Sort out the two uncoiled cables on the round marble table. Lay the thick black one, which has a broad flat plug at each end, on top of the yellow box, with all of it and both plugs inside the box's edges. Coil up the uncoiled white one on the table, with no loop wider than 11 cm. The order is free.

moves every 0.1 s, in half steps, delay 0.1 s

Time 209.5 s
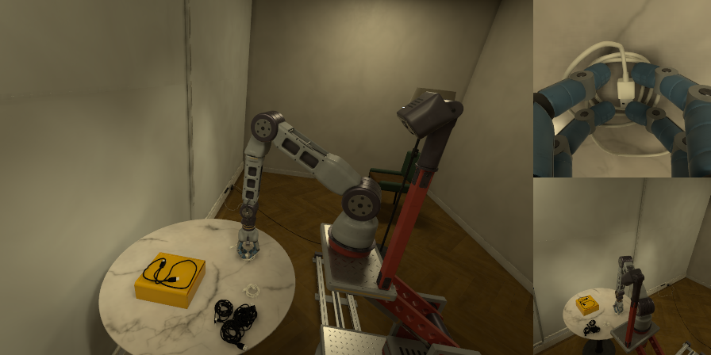C523 R498705491505600500400505494016t519484646i518516646m482510645r482485646e508547486

R500494500500490502500m500523507
R500486500m500523505
R500476500500498502500m500520504
R502464500500500502500m500510501r500498500
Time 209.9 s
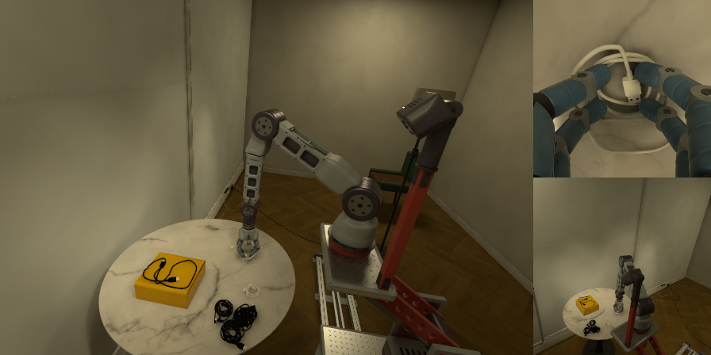C523 R498702492503600501401504489020t518484647i518519647m482530651r482476649e509545485

R502454500501500504500t501499500i500501500m500502499r500506498
R500452500503500506500t501501500i500498500m500493498r500508498
R502460500i500496499m500485497r500508498
R502478500t500502500i500496499m500485497
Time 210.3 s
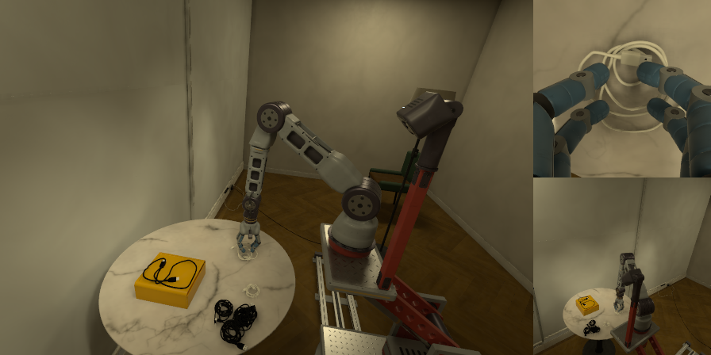C523 R498694492501600502401501489020t519483647i518519648m482529650r482481648e513538484

Ri500497499
hold
Rm500498499
R498500500
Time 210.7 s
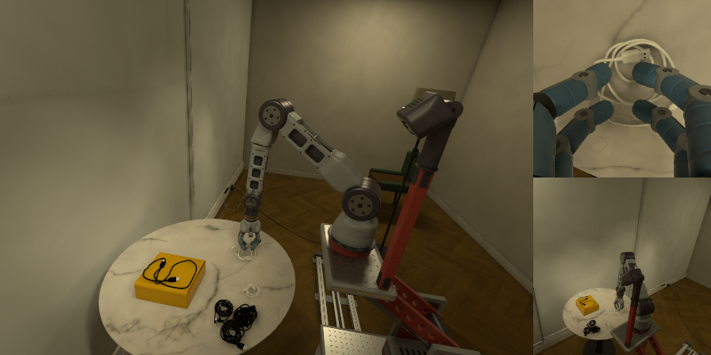C523 R499692492501600502401501489016t519485647i518516647m482516647r482484647e514535483

hold
Rt500499500i500501500m500501500r500499500
Rt500489503i500511503m500511503r500489503
Rt500468505i500531505m500531505r500469505
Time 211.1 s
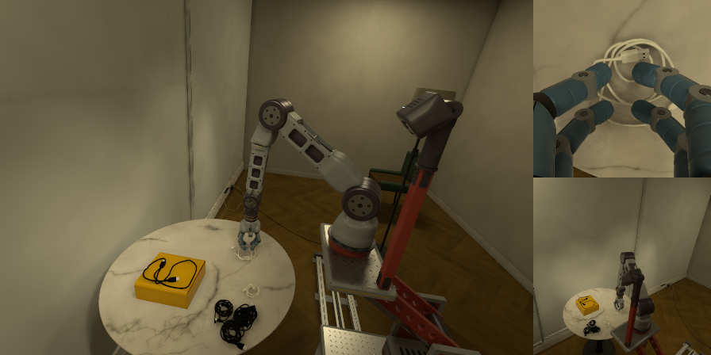C523 R498692492501600502401501489020t519482648i518518647m482518647r482482648e514535483

Rt500455502i500548502m500548502r500452501
Rt500457497i500547497m500547497r500453496
Rt500471495
Rt500485496m500515496r500485496
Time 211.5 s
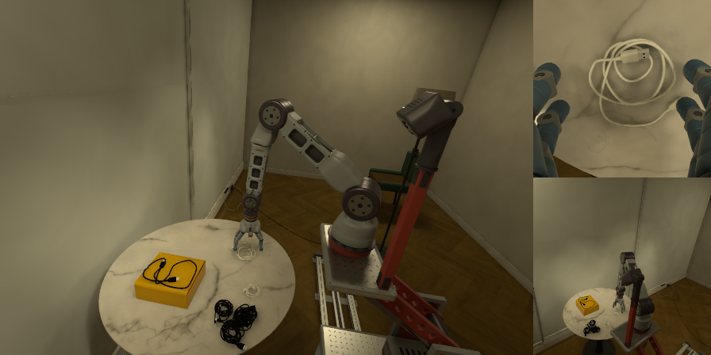C523 R498692492501600502401501489121t519432649i518569649m482569649r482432648e514535483

hold
hold
R491498509500500502500t500502500m500500499r500501500
R481498521502492502500t500510500i500496500m500496500r500504500
